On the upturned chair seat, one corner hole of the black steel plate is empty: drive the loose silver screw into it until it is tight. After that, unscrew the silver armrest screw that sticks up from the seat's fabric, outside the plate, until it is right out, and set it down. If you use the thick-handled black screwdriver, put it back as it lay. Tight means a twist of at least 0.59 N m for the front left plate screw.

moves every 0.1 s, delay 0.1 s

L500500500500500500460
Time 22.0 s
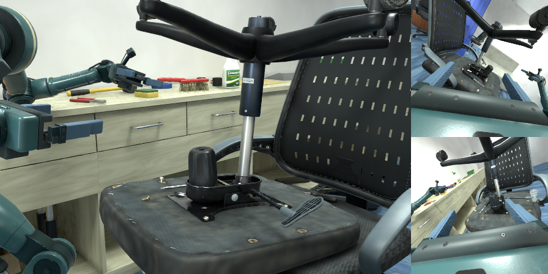C513 R449528406552507585584513448110e359565374 L458525561574506433437469429110e345538587

L505501494498500501460
L512501485495501503460
L522502474492502506460
L529503464489502508460
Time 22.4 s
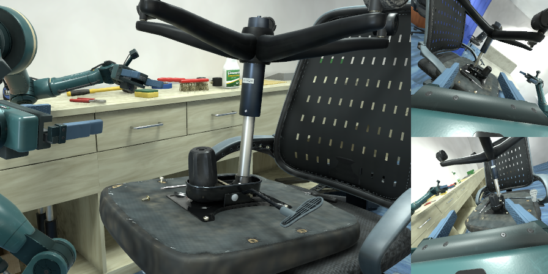C513 R449528406552507585584513448110e359565374 L461526557573505431437464431085e347538588

L533504460487501509460
L535505459487499509460
L535505461489495509462
L534505464492490509500
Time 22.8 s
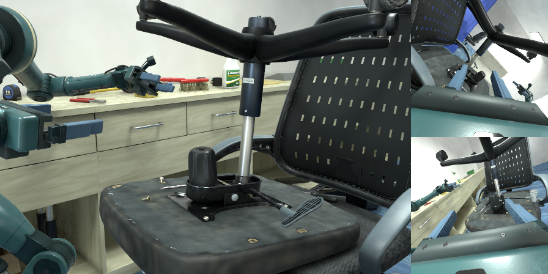C513 R449528406552507585584513448110e359565374 L477528538573502431445442440045e365534594

L527505474495487508500
L518503484497486505500
L512501491499486504500
L509501494500487504500e523459509
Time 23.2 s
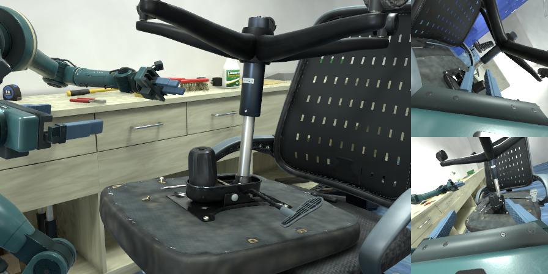C513 R449528406552507585584513448110e359565374 L486529530583505444460435436025e374524598

L507502499501487504500
L505505498502487504500
L503507494502487506500
L502510487502486510500
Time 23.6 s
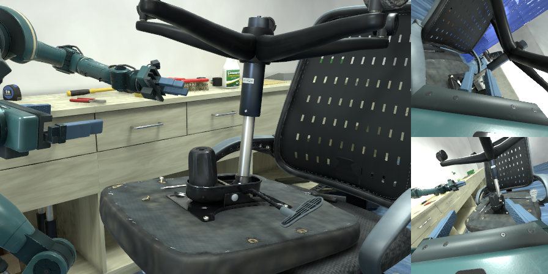C513 R449528406552507585584513448110e359565374 L488530529591511461477434428025e382512600

L499515480503487513500
L496519472503490516500
L493522466503494518500
L491523461504498518500
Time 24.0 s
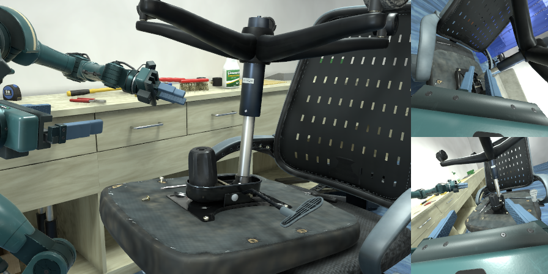C513 R449528406552507585584513448110e359565374 L488537519592530476502435424025e392519595

L489524457505501518500
L488523455505503518500
L486521455506504518500
L484520455507505517500
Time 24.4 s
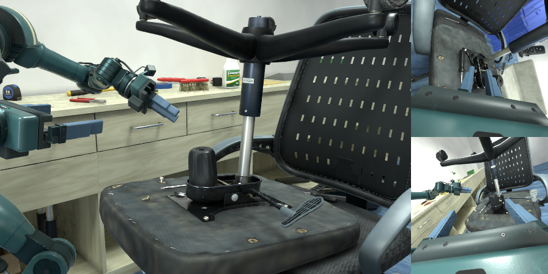C513 R449528406552507585584513448110e359565374 L482547499579558478518445419025e411529580

L483519457508505516500
L482519459510505515500
L481517461512505514500e532499458
L481515465512505513500e530493459
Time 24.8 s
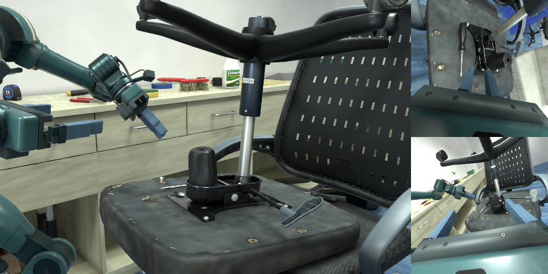C513 R449528406552507585584513448110e359565374 L474555482563576482522461410025e425532563

L481514468513504512500
L481514471514504511500
L483511474514504510500
L485509478512503509500
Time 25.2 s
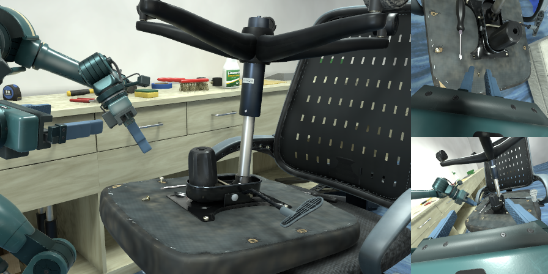C513 R449528406552507585584513448110e359565374 L467561469549587495520483404025e434530545

L488508483510502507500
L491506488507502504500
L495503493504501502500
hold
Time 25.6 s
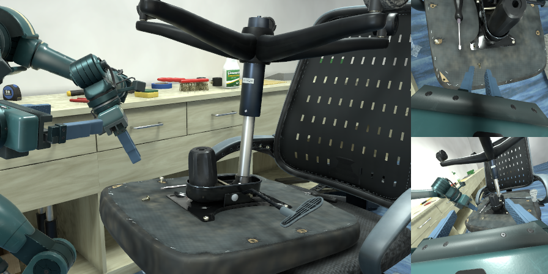C513 R449528406552507585584513448110e359565374 L463563464543590504518495402025e436529536

hold
hold
hold
R500502500
R500504500e500504500 Le501503500
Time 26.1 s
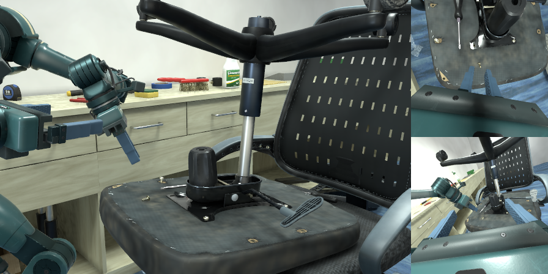C513 R449528406552507585585513448110e359565374 L463563464542591504519496402025e437529535

R500507500e500507500 L500499500
R500509500e500510500 Le502506498
R500511500e500512500 Le503506498
R500514500e500514500 Le503508498
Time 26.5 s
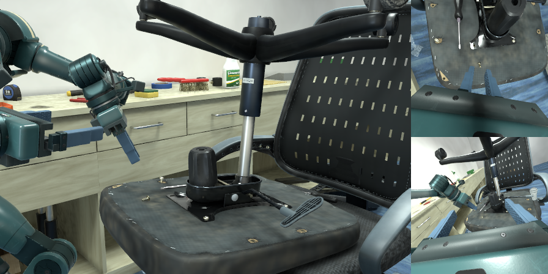C513 R449531406552507585585513448110e359568374 L463563464542591504519496402025e437531534

R500516500e500516500 Le503509498
R500517500e500518500 Le504510497
R500519500e500520500 Le504510497
R500520500e500520499 Le504510496
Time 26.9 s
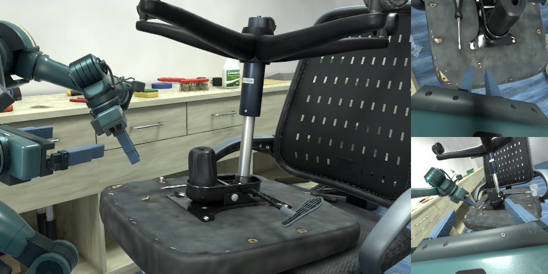C513 R449538406552506585584513448110e359574374 L463563464542590504519496402025e438535534

R500522500e500521500 Le504511496
R500522500e500521500 Le504511496
R500523500e499522501 Le504510496
R500523500e499522500 Le505507497
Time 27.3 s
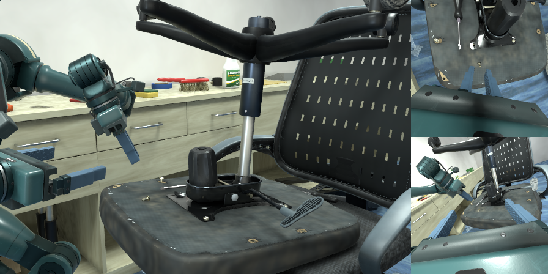C513 R449549406552507585585513448110e359585374 L463563464542590504518496402025e440540532

R500523500e500522500 Le506503498
R500522500e500522500 Le506500499
R500522500e500522500 Le505499500
R500520500e500521499 Le504499500
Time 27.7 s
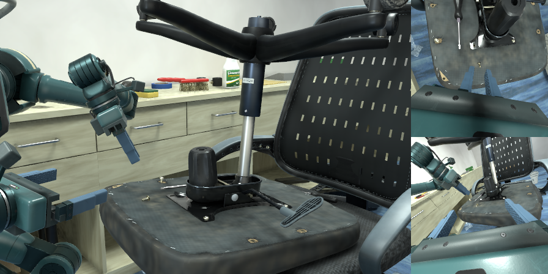C513 R449557406552506585585513448110e359592375 L462563464542590504518496402025e442541531

R500519500e501521499 L501500500e503501500
R500518500e501520499 Le503501499
R500516500e501518499 Le502501499
R500513500e500514500 Le501501500
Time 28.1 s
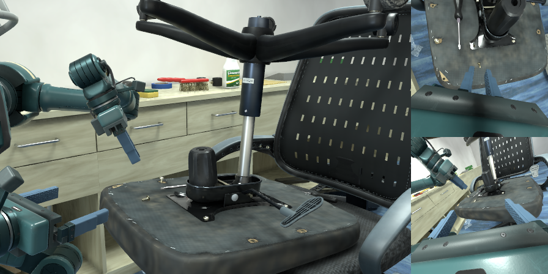C513 R449566406552507585584513448110e359603374 L463563464542590504519496402025e444541531

R500512500e500512500 L500501500e501501500
R500510500e500509500
R500508500e500507500
R500504500e500504500
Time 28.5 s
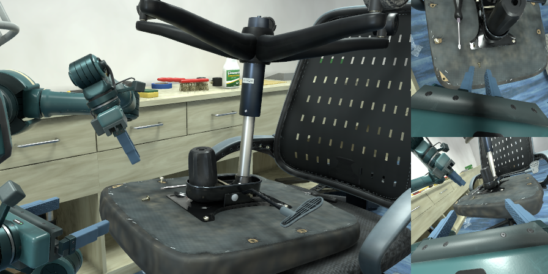C513 R449570406552507585585513448110e359606374 L463563464542590504519496402025e444542531

R500502500
hold
hold
R500501500 L501504500499498504500e500495504
L503507501497496507500e500490507
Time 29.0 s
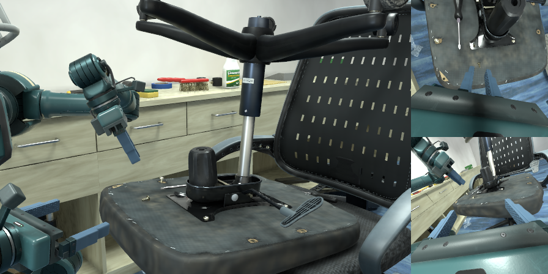C513 R449570406552507585585513448110e359607374 L463563464542591504519496402025e444541531

L505510502496493511500e500492508
L505511502495492513500e500496507
L505512501494491514500e500497506
Re499500501 L505513501494491514500e499496507
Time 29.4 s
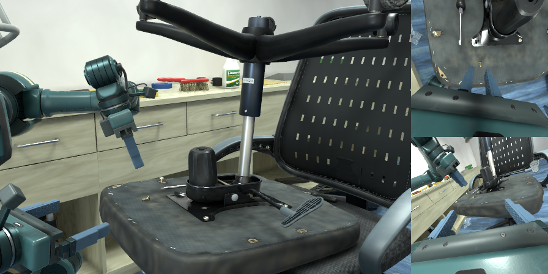C513 R449570406552507585585513448110e359607374 L464567464526596502529494405025e444539534

Re500502500 L506513501495491515500e499496506
L506512501495491515500e499497505
L506511501494491514500
L505511502494491514500
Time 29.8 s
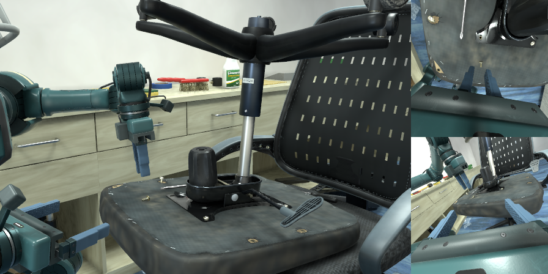C513 R449570406552507585584513448110e359607374 L467572464505600497543495410025e443538536

L506512501494491514500
L506511501495492514500
L505510500496493513500
L504509500496493511500
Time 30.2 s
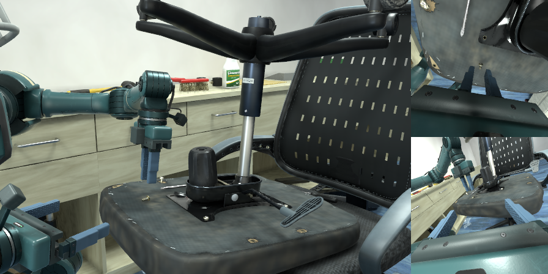C513 R449571406552507585584513448110e359607374 L469577465485598488554498416025e443543535

L503507500497495508500
L502505500498496506500
hold
hold
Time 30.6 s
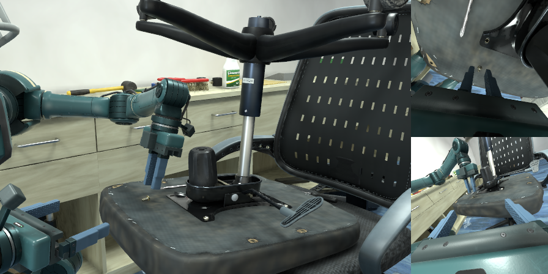C513 R449571406552507585584513448110e359607374 L470580465476596483560501420025e443545535

hold
hold
hold
L500503500499501500500
L499506499
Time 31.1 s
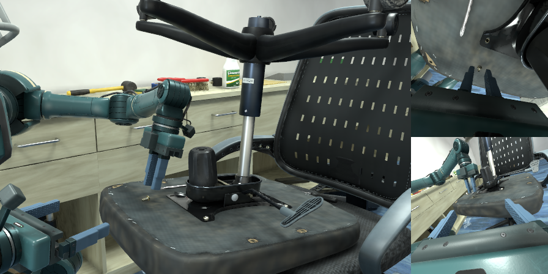C513 R449571406552507585585513448110e359607374 L470580465475595483560501420025e443546535

L498510498500502500500
L497511497500502500500
L497511497
L497510498499501500500
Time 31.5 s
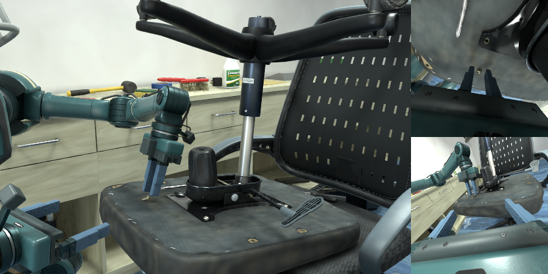C513 R449571406552507585585513448110e359607374 L469584464475595483558501419025e443548535

L498508499
L499506499
hold
hold
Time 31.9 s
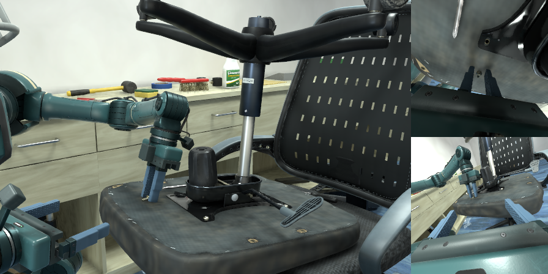C513 R449571406552507585585513448110e359607374 L469587463475595482558500418025e443550535

L500500500500500500475
hold
hold
hold
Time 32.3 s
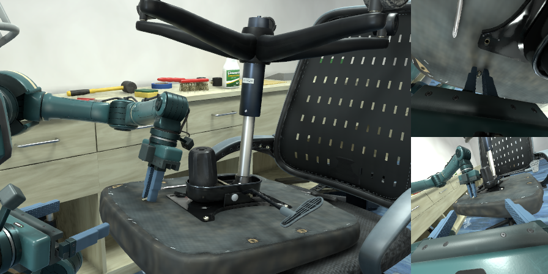C513 R449571406552507585585513448110e359607374 L469587463475595482558500418011e443550535

hold
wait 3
L502497502503501495500
L504492504505502489500
L507487505507504484500
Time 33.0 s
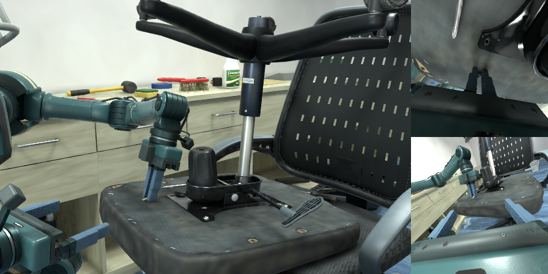C513 R449571406552507585585513448110e359607374 L469586464479597485557500418011e443548535

L509486506509505480500e502478502
L510488506510505478500
L510491507510504478500
L510495507510504478500
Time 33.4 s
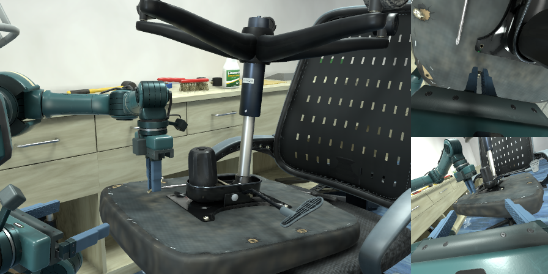C513 R449571406551507585585513448110e359608374 L472581466503600496551495414011e443541536

L509497507510505478500
L509500507510505478500
L509501507510505478500
L509502506511505478500
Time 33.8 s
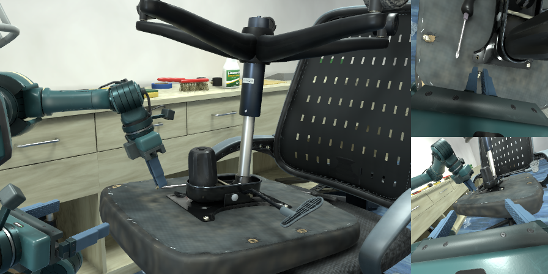C513 R449571406552507585585513448110e359608374 L477580469539592510543492410011e443537537

L509502506510505478500
L509503506510505478500
L508502506510505478500
L507501504509504480500
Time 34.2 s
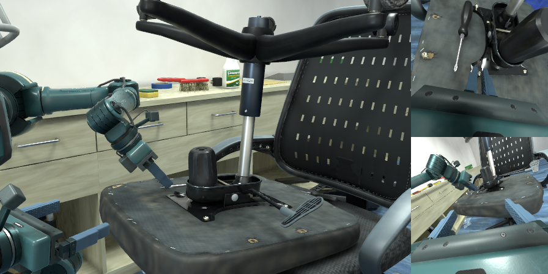C513 R449571406552507585585513448110e359608374 L481581472567572519534494406011e443535536

L506501504508504483500
L504501503506503487500
L503500502504502491500
L501500501
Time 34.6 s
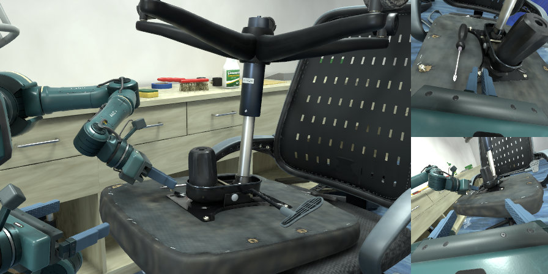C513 R449571406552507585585513448110e359608374 L483581473581554521528496404011e444535535

L500500501501500499500
hold
hold
L500503501503499500500
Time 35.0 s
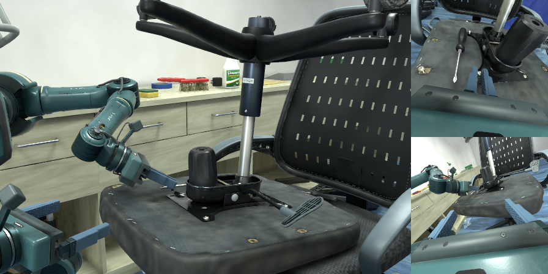C513 R449571406552507585585513448110e359608374 L483581474583551522527497404011e444535534

L500505501505499500500
L500506501
L500506500
hold
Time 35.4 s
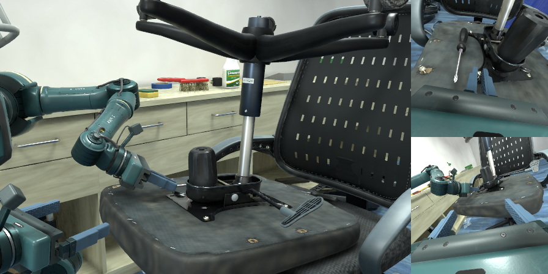C513 R449571406552507585585513448110e359608374 L483583474583550525528501404011e444535533

L500502500501500500500
L500500500
hold
hold
L500500500500500501500
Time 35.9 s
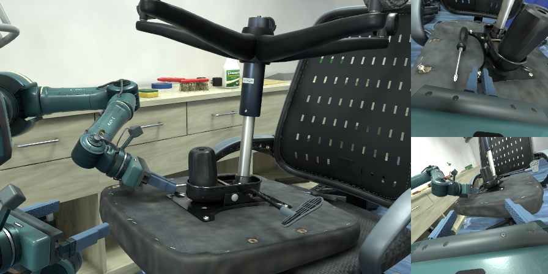C513 R449571406552507585585513448110e359608374 L483584474583550525528502404011e444536532

L500501500
L500502500
L500503500
L500503499
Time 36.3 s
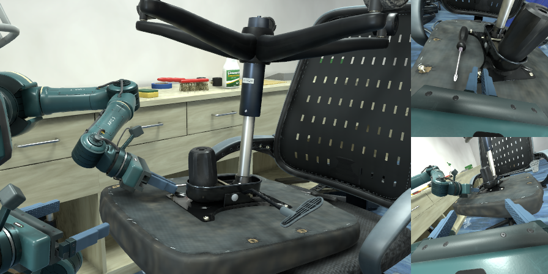C513 R449571406552507585585513448110e359608374 L483584474583550525528502404011e444536532

L500503499
hold
hold
hold
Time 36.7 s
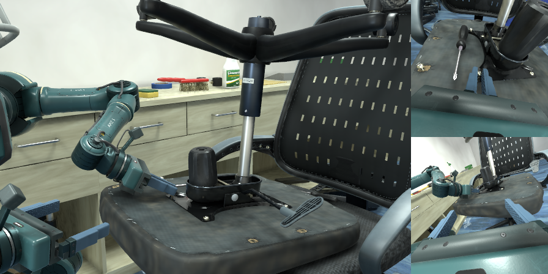C513 R449571406552507585585513448110e359608374 L483585474583550525528502404011e444537532

hold
hold
L500501500500500500510
L500501500500500500508
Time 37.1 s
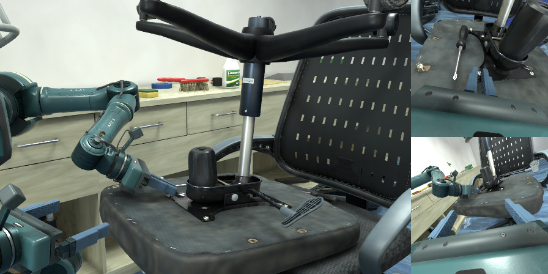C513 R449571406552507585585513448110e359608374 L483585474583550525528502404016e444537532

hold
hold
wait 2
L501497500
L501493500
